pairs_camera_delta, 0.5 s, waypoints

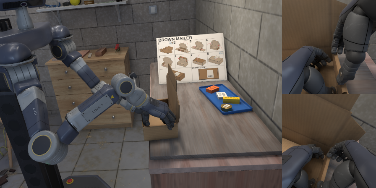R 69 111 895, 8 77 64, 100 -6 -4, 64, tips 16 6 124, 21 83 125, 4 86 125, -12 86 122, -27 88 109. L 77 147 933, 37 91 -19, -93 35 -11, 60, tips 4 -11 123, 21 -86 125, 4 -86 125, -12 -86 122, -28 -88 109. Base. Camera 1390, -9 -91 -41

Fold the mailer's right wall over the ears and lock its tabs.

R: position x=+0 y=+22 z=+12 rotation rx=-0.2 ry=+0.7 rz=+0.8 grip=-2 thumb thumb_x=-3 thumb_y=+5 thumb_z=+1 index index_x=-2 index_y=+7 index_z=+0 middle middle_x=+0 middle_y=+0 middle_z=+0 ring ring_x=+0 ring_y=+0 ring_z=+0 little little_x=+0 little_y=+1 little_z=+0 | L: position x=+1 y=+6 z=+5 rotation rx=+0.2 ry=+0.0 rz=-0.3 grip=+6 thumb thumb_x=+10 thumb_y=+6 thumb_z=+1 index index_x=+0 index_y=+0 index_z=+0 ring ring_x=+0 ring_y=+0 ring_z=+0 little little_x=+0 little_y=+1 little_z=+0 | base forward=+0 left=+0 turn_left=+0.0
